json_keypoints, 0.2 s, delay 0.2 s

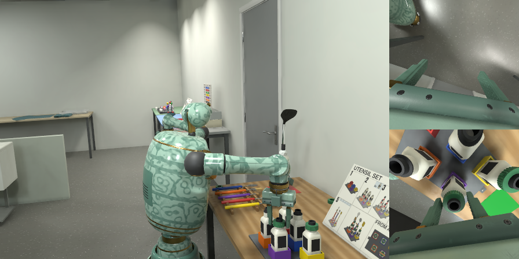R 227 -618 946, 0 0 -100, 67 -74 1, 53. L 196 677 965, 0 0 -100, 0 100 0, 110. Base. Camera -457 -1651 1502, 34 93 -16, 94 -35 -5
{"right": {"points": [226.4, -617.6, 1066.2, 202.2, -591.1, 946.0, 251.6, -645.2, 946.5]}, "left": {"points": [195.9, 676.4, 1084.7, 195.6, 741.7, 964.8, 195.5, 611.7, 964.5]}, "base": [0.0, 0.0, 0.000]}

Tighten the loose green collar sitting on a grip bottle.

{"right": {"points": [226.5, -617.4, 1066.3, 210.5, -615.7, 946.2, 243.6, -619.2, 946.3]}, "left": {"points": [196.0, 676.4, 1084.5, 195.6, 741.6, 964.6, 195.6, 611.6, 964.4]}, "base": [0.0, 0.2, 0.000]}
